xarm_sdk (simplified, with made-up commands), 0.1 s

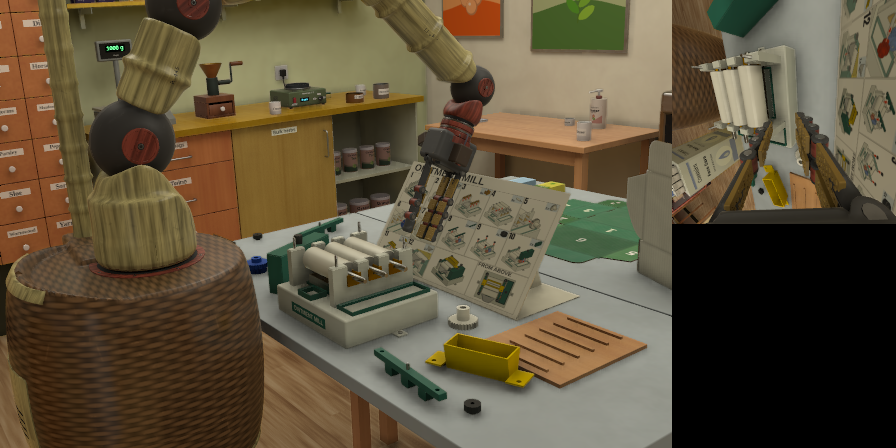R 532 -44 859, -49 -5 -87, 87 5 -49, 35. Base. Camera -219 -1152 1254, 44 85 -28, 88 -47 -6
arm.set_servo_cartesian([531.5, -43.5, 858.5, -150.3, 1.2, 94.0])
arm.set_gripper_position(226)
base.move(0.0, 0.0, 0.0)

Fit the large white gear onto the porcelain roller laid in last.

arm.set_servo_cartesian([552.1, -89.1, 847.4, -159.2, 1.6, 92.8])
arm.set_gripper_position(207)
base.move(0.1, 0.0, 0.0)
